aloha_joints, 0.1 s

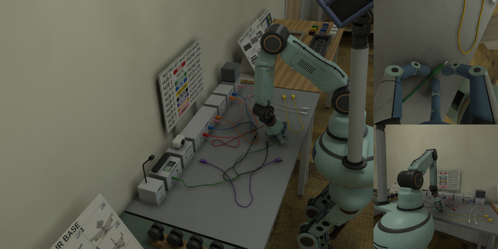R joints -2 42 131 120 -32 58, 269 -105 813, -24 -46 -85, -96 1 27, 25, tips 0 -20 132, 18 10 133, -18 10 133. Torso joints 303. Base. Camera -65 1486 1977, 40 -73 -55, -90 -42 -9
[-0.029, 0.737, 2.292, 2.096, -0.557, 1.018, 0.18, 0.000, -0.020, 0.132, 0.018, 0.010, 0.133, -0.018, 0.010, 0.133, 0.303, 0.000, 0.000, 0.000]

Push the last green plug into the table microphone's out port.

[-0.025, 0.757, 2.283, 2.085, -0.552, 1.033, 0.16, 0.000, -0.018, 0.132, 0.015, 0.009, 0.133, -0.016, 0.009, 0.133, 0.303, 0.000, 0.000, 0.000]
